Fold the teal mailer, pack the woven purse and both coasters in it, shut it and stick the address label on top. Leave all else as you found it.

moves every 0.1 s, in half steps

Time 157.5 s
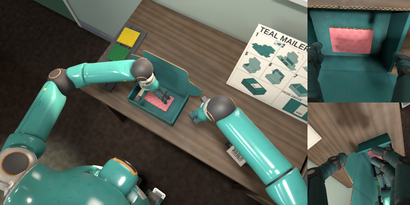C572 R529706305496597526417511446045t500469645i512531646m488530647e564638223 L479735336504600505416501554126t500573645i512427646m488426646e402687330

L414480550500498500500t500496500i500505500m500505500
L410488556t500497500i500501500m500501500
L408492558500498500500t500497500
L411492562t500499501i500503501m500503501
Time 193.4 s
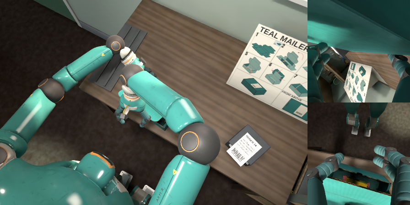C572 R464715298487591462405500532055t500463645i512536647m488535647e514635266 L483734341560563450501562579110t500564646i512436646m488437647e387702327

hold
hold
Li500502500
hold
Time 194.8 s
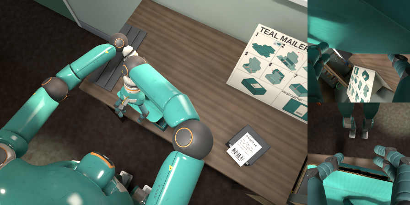C572 R462714303481589458409500541055t500463645i512536647m488535647e512639268 L483734340555562444506564577110t500564646i512438647m488437647e392699327

R497504522494512502500 L500500496498512502500
R499512516496506502500 L500500496498508502500
R502520512500502500500
R504526508 Li500499500
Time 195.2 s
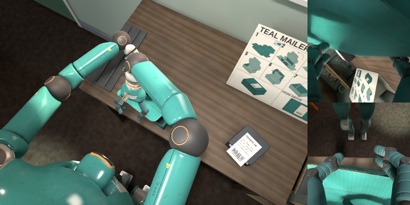C572 R462716306478587457412501547056t500463645i512536647m488535647e510642270 L483734340551562440510565575112t500567645i512439647m488437647e396697327

R504530504504498498500 L500502498500502502500
R502532502506498498500e500506500 L500504498498502504500t500496501i500499499
R502532502508498498500t500502501e502502500 L500504498494500504500t500494502
R500530502e502504500 Lt500493502i500499500
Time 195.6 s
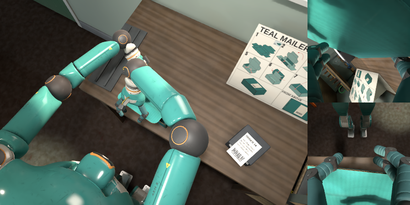C572 R461722305479589460412501547057t500462646i512536647m488535647e510643270 L483733340550562439510566575115t500569644i512438647m488437647e397696327

R502522504504496500500e502508500 L500504494t500491502i500499500
Rt500503500m500500499 L500504494496500504500t500490502
Lt500489503
Lt500488503
R506504510m500501500 L498504494t500487503
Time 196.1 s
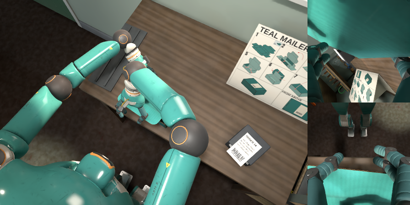C572 R461724305480590460412501547056t500462646i512536647m488535646e510643270 L483733340549562439510565575115t500569644i512437647m488437647e398695328

R508512510504496502500t500503499 L500504496496498500500t500486503
R508522508504494502500t500504499 L502506498498496498500t500485503
R508526508504494500500m500501500 L502506498500496498500t500484503
R508526510506494500500 L502506498500498500500t500484503
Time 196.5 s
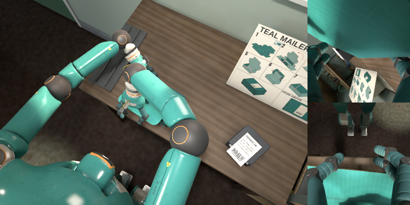C572 R461726305480590461412501547055t500464645i512536647m488535646e510645270 L484734341552563441510564576114t500568644i512437647m488437647e396696328

R509524512510494498500m500501500 L502504498496498502500t500484503
R511524514514494495500m500501500 L502502494492496502500t500483503
R513518519518496493500t500502500 L502502492490496504500
R515514521520496493500 L502502490490496506500t500482504
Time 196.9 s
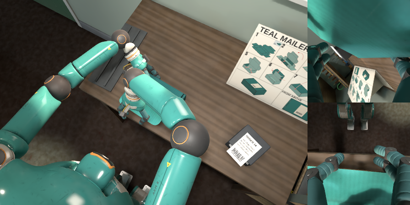C572 R462731306485594469411501546055t500464645i512536647m488536646e511644270 L484734343553563443508563577114t500568644i512437647m488437647e397696328

R517512523518496493500 L502502488490496506500t500481504
R515510523516496495500e498484498 L502502488490494506500t500480504
R511506516516496495500t500501500 L504498492490494504500t500483502
R511504514516496493500m500499500 L502496496492494504500t500487501
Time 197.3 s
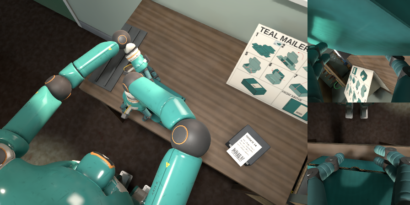C572 R465734309491598481411500545055t500464645i512536647m488536646e511640269 L485734342554561442503567574104t500558647i512436646m488437647e397696328

R511504516516496493500 L504496496494494504500t500491500
R511504516514496493500 L504500496494492504500t500495500
R511504516514498493500 L504500498494492502500t500498500
R511504516516498493500 L502500498496494502500t500500499
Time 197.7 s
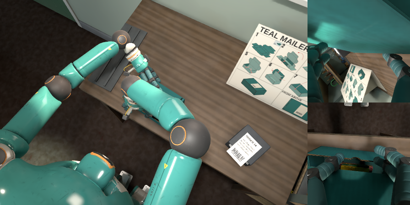C572 R467734313497600492411501545054t500464645i512536647m488535646e510637269 L485733343555560443498570572101t500555647i512436646m488437647e396697328

R513502519516498493500t500500501 L504500498496494502500t500502499
R515502521516498493500 L504500498496494502500t500503499
R517502521516498493500 Lt500503500
R515500521514498495500t500500499 L500502498498498502500t500503500
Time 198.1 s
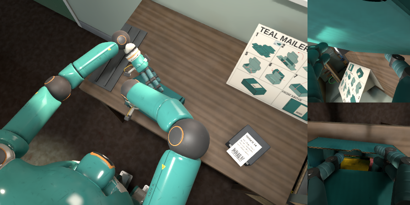C572 R470735317502600504411500545055t500464646i512536647m488535646e509634268 L486733343557560443495571570105t500559646i512437646m488437647e396697327

R509500514508498496500t500500499 Lt500504500
R506498508 Lt500504500
hold
hold
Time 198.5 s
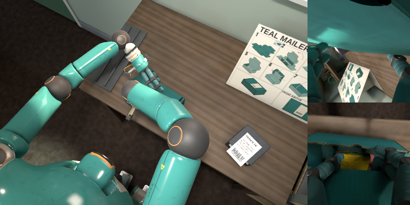C572 R471736318503600507411500545055t500464645i512536647m488535646e509634268 L486733343557559443494572569109t500563646i512437646m488437647e396697328

R500496500 L494504496506508496500
R498496496t500499500 L488506494512518493500
R498498496 L486510491516518493500i500501501
R498500496 L486510491516514491500
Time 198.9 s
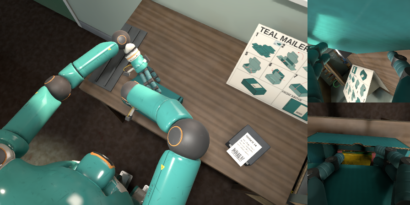C572 R471735318503600507410500544054t500464645i512536647m488536646e509633268 L485733342554560442502569573110t500564646i512436646m488437647e396697328

Re494492500 L486510491518510489500
R500498500 L490510492519504487500
R500496498 L492512492521502487500i500503501
R498496496t500498500 L490518490521502487500
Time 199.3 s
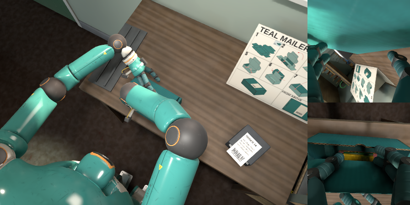C572 R470736316503600507411500545055t500464645i512536647m488536646e508632268 L483734340558563448511557581111t500564646i512435647m488437647e389701327

R496494494 L490520490523502487500e462534488
R494494492 L492522490523502487500i500504500
R493492488 L494520492525502485500
R489492484 L494522494525502485500i500505501
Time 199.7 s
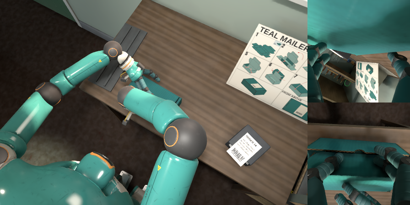C572 R468736313503600508411500545056t500463645i512536647m488536647e507631267 L482737339564564457516544588111t500564646i512435646m488437647e382706325

R485490477 L494520496525502485500i500506501
R481490473 L496516498523500485500
R481490475t500501500 L496512500519500487500
R483492477 L498510500516500489500i500506502
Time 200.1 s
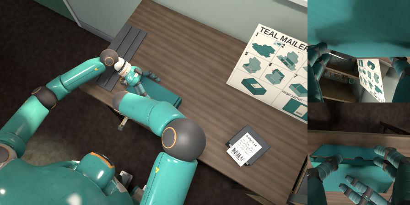C572 R465734309504600508410500544056t500462645i512536647m488535646e506627267 L482740338569563465520530593110t500564646i512436646m488437647e376711323

R487490481 L498508500512500491500
R491490486 L500506500508500494500i500506502
R494494492 L500504502506498496500
R498498498
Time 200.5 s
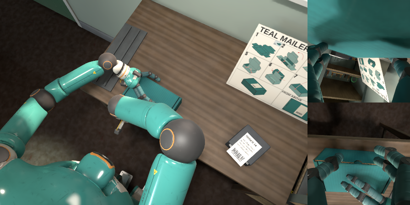C572 R462731305504600508410500544056t500463645i512536647m488535646e505625266 L482741338573562469522522595110t500564646i512437647m488437647e373713322

hold
R500500500 L500502502502500500500
Li500506501
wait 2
L500506502
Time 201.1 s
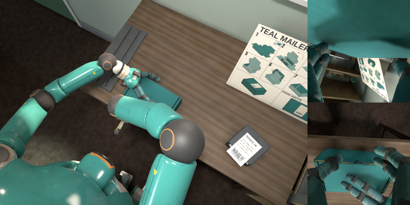C572 R462731305504600508410500544056t500463645i512536647m488535646e505625266 L481741338573562469522522595110t500564646i512437647m488437647e373713321

L500508502
hold
L500504502
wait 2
R544492496514514505500t500508500i500491500m500492500e525472473 L502486508
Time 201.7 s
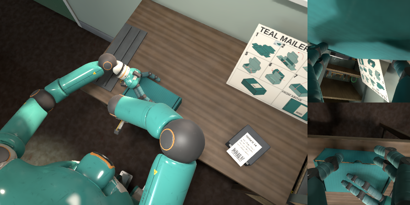C572 R462731305504600508410500544056t500463645i512536647m488535646e505625266 L481742338573562469522522595110t500564646i512437647m488437647e373713321

R586484492526528509500t500503500i500498500m500498500e554452444 L501464514
R603480488531532513500t500510498i500492499m500492499e567456431 L501442514i500501500
R601484484531532513500t500505500i500494500m500495500e577476427 L496438512500498502500t500497499i500502499m500503499
R597488480529532513500t500504500i500495500e606512416 L487446513498494508500t500496499i500503499m500504499
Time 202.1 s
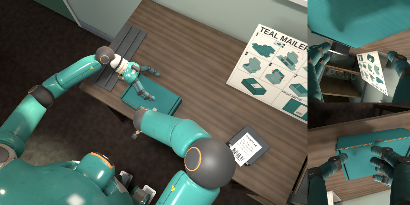C572 R483728304499596529423481561040t500472645i512528646m488528646e520617252 L481731341573562471521521596106t500563646i512442647m488438647e374708325

R595490478531532513500t500503501i500496500m500496501e618540403 L481458513493488516500t500496500m500504500
R599490474533534513500t500506499i500495499m500495499 L482472509489480526500t500496500i500504500m500505500
R595490472534534511500t500516496i500488497m500488497 L482486507487476531500i500505500m500506500
R592496464534536511500t500503499i500497499m500497499 L478492507485474535500t500497500i500505500
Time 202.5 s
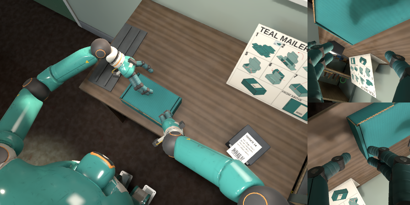C572 R501725300499587549440460570030t500476645i512523646m488524646e544627228 L478725344566570474506529596097t500558646i512446647m488443646e373700329

R588500460535536513500t500496501i500503501m500502501 L478492509485474535500t500497500i500505500m500505500
R584502451535536513500 L480492509487474535500t500497500i500505500m500506500
R578506445534536511500e529560371 L480494509487472535500t500496500i500505500m500506500
R573508439534534511500t500498501e511548382 L478492509485472535500t500496500i500505500m500506500
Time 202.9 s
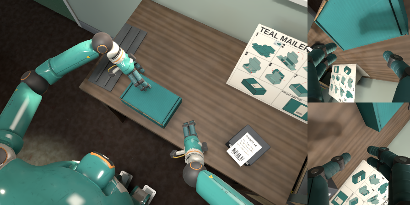C572 R522725289509570571468434569030t500476645i512524646m488523646e555642199 L472723346549585478474538589086t500554646i512453647m488451646e376692333

R567514435535534513500e501542390 L478494511485474535500t500496500i500505500m500506500
R563518431535534513500e492536406 L480494509487474533500t500496500i500505500m500506500
R561518424534536511500e487528423 L482490509487474533500t500496500i500505500m500505500
R555522420534536511500e488524439 L480494509485474535500t500496500i500505500m500505500
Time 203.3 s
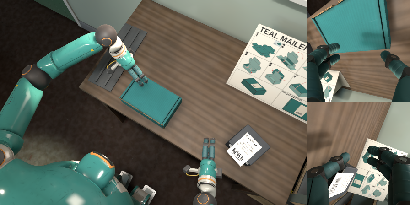C572 R535727276522553582490418556032t500475646i512524647m488523646e554650178 L467721348533592477450537578076t500550645i512458647m488457646e382685335

R551524418533534513500e490520458 L480496509485474535500t500496500i500505500m500505500
R551522418533534513500 L484492509489478530500t500496500i500505500m500505500
R545524422532532511500 L486500505491484524500t500496500i500505500m500505500
R526512453520518507500 L494494504496492512500t500495500i500505500m500505500
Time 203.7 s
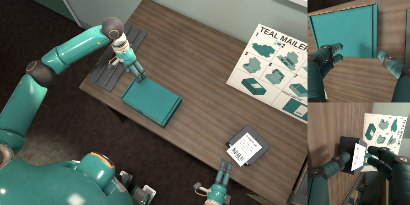C572 R549732256541533585512406531032t500475646i512524647m488523646e553654170 L462720350514595471428530563065t500545645i512464647m488463646e388681335

R507504484508506502500 Lt500495500i500505500m500505500
R500500500 Lt500495500i500505500m500505500
Lt500495500i500505500m500505500
Lt500495500i500505500m500505500
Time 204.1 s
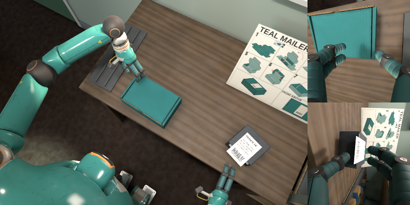C572 R550733254543530585514405527032t500475646i512524647m488523646e553655170 L462720350512595470427529561053t500539645i512470647m488468646e389680335

Lt500495500i500505500m500505500
Lt500495500i500505500m500505500
Lt500495500i500505500m500505500
Lt500495500i500505500m500505500
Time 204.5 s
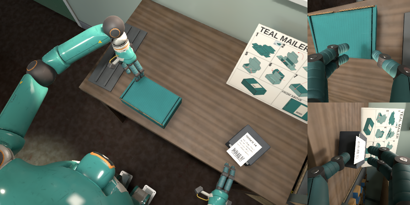C572 R550733254543531585514405527032t500475646i512524647m488523646e553655170 L462720350512595470427529562043t500534646i512475647m488474646e389680335

Lt500495500i500505500m500505500
Lt500495500i500505500m500504500
Lt500495500i500505500m500504500
Lt500495500i500505500m500504500
